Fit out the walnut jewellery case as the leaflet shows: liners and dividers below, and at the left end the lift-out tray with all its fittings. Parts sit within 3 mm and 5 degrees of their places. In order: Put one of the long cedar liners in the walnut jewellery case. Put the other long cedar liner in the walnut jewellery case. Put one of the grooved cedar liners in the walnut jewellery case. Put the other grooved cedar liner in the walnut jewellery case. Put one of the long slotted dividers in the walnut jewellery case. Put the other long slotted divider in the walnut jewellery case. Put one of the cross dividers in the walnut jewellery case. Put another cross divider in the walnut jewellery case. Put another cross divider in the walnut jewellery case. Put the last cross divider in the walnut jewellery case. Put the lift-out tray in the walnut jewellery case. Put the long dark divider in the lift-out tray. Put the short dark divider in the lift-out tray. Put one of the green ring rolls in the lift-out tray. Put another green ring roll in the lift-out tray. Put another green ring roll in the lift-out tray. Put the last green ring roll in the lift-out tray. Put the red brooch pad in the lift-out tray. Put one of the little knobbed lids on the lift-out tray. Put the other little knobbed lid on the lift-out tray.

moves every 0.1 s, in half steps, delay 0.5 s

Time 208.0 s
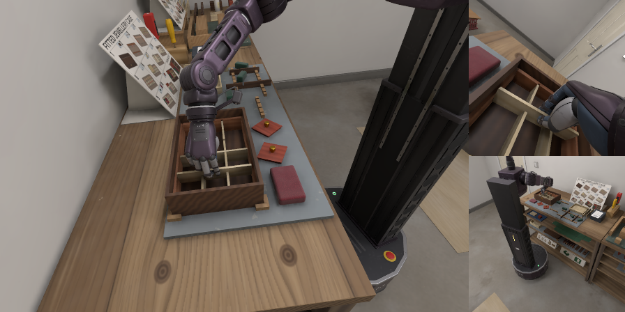C542 R481597348504600499494500400002t512529604i520543606m505545605r492534552l483534547e517527419

R503520500
R501512499
R503506497
R504504499
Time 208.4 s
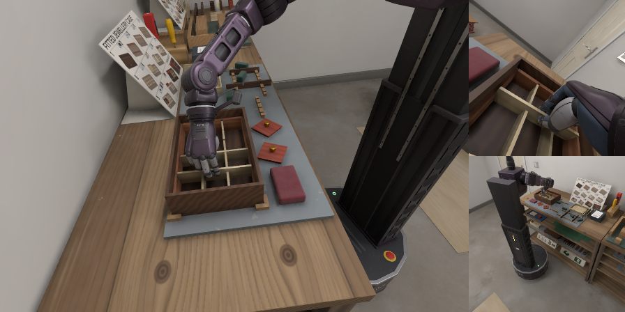C542 R481597348505600496493496400002t512529604i520543606m505545605r492534552l483534547e517529420

hold
hold
hold
Rt501502500m500499500
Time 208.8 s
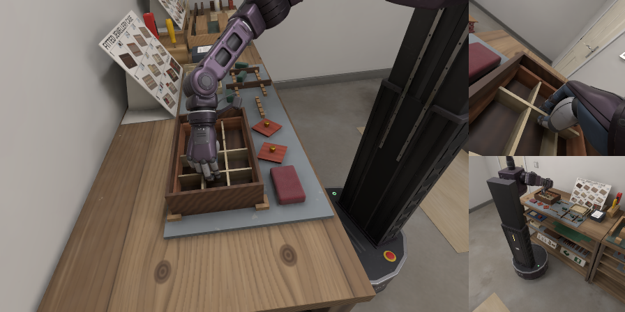C542 R481600349505600496493496400002t512529604i520543606m505545605r492534552l483534547e519531418

Rt501500500m500499500
Rt500498500i500502501m500502500
Rt500496500i500507502m500505500
Rt500490500i499514500m500512500r500500501l500500501
Rt500489500m500513500r500500502
Rt500494500i500511499
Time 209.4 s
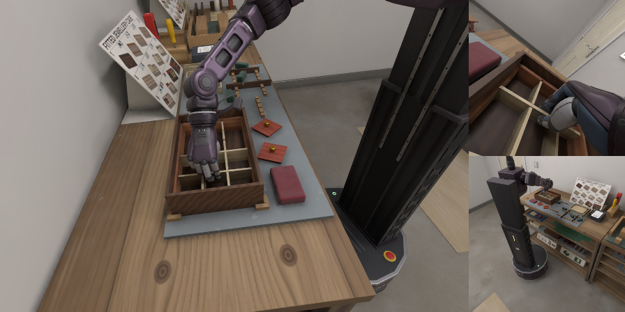C542 R481601349505600496493496400002t512529604i520543606m505545605r492534552l483534547e519531418

Ri501507499r499500502l500500501
Rl500500501
Ri500501499l500500501
R501484499r500500501
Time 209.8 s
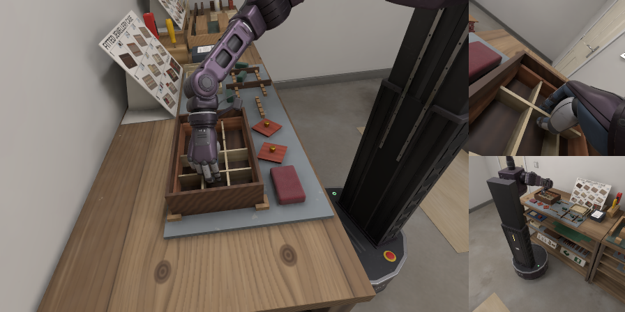C542 R481601349505600496493497400012t512525604i520549607m505550605r492534552l483534547e519531418

R501456499l500499501
R503432500e469454540
R503420500e466444537
R503434500
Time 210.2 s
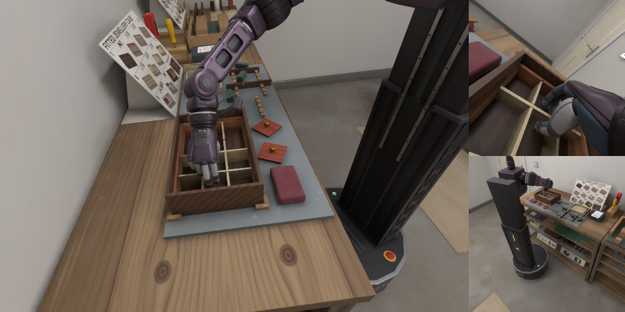C542 R481601349505600496493496400029t512518604i520560606m505560605r492534555l482534549e519531418

R503462500500498500500
hold
hold
hold
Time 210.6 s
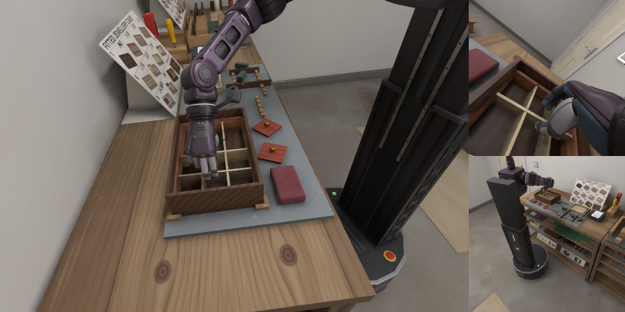C542 R481594348505600496493497400029t512519604i519560605m505560605r492534556l482533550e516527422

hold
B498494505
B493483514
B488469524
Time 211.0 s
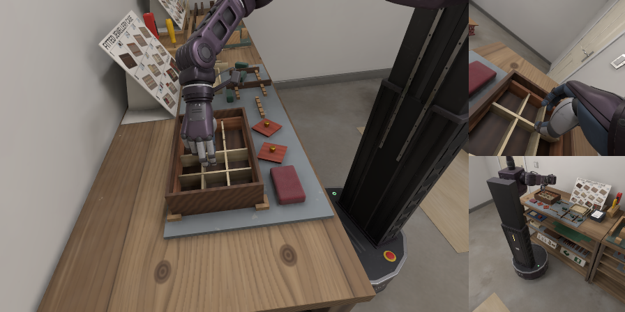C542 R481585349504600496494496400029t512519604i519560605m505560605r492534556l482533550e513521426

B484458532
B482450538
B480444543
B479441545
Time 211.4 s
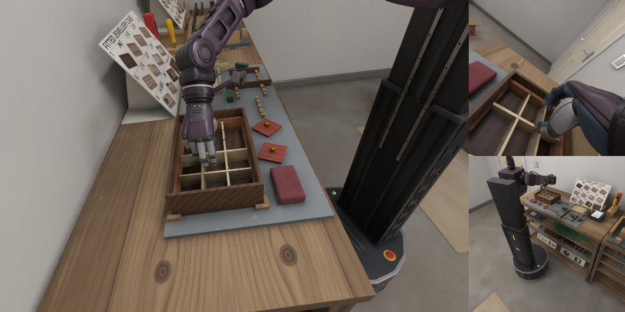C542 R482586348505600496495497400029t512519604i519560605m505560605r492534556l482533550e513521426

B479440546
B481444543
B482451538
B485458532
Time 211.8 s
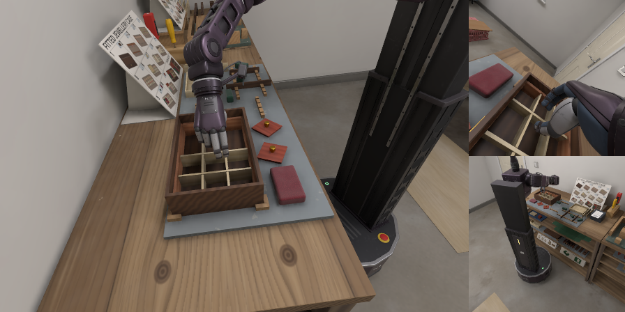C542 R488585356505600497505496400029t512519604i519560605m505560605r492534556l482533550e511521435

B489469524
B493482515
hold
hold
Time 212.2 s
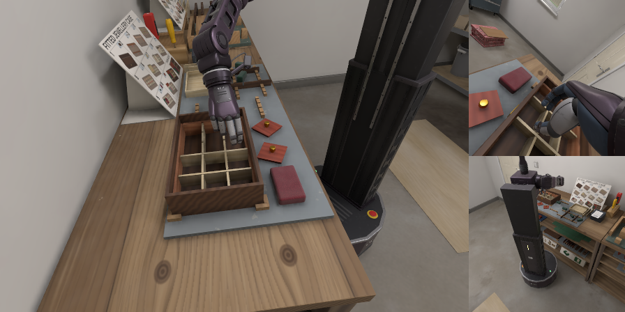C542 R494585366505600497518496402029t512519604i519560605m505560605r492534556l482533550e508521446

R504500496
hold
hold
hold
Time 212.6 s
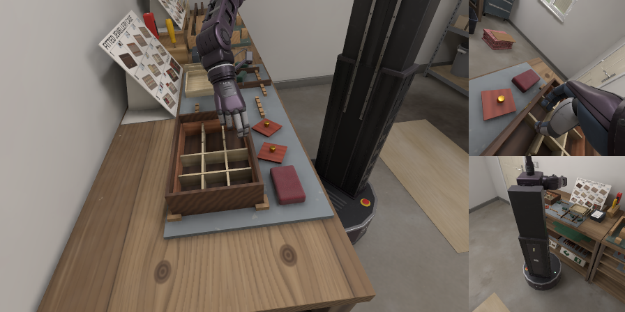C542 R497585371506600497524496403029t512519604i519560605m505560605r492534556l482533550e505521453

hold
hold
R496500531
R489498568500502500500
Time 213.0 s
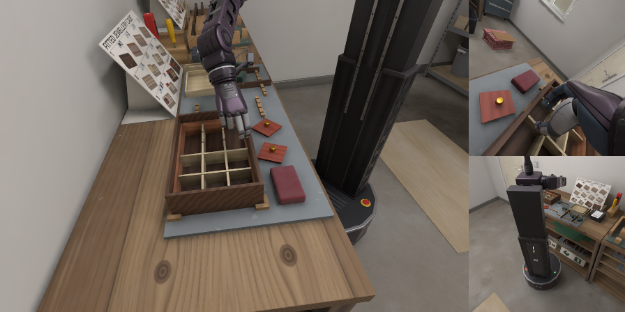C542 R497586370505600498524497403029t512519604i519560605m505560605r492534556l482533550e505521453

R479498607499504501500
R476498624499504501500e463482619
R475500635501504501500
R475498638501506501500
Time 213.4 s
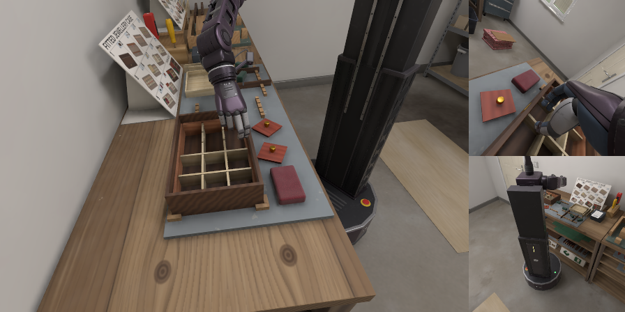C542 R497586370506600498524496403029t512519604i519560605m505560605r492534556l482533550e505521453

R475500638
R474500639500504500500
R472500640500504500500e515484619
R474500642501506501500
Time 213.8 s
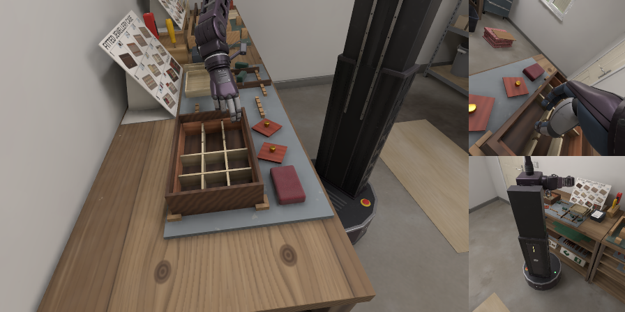C542 R493585391504600497522496402029t512519604i519560605m505560605r492534556l482533550e498519471

R474498639
R472498640501504501500
R474500639500504500500
R472500640500506500500
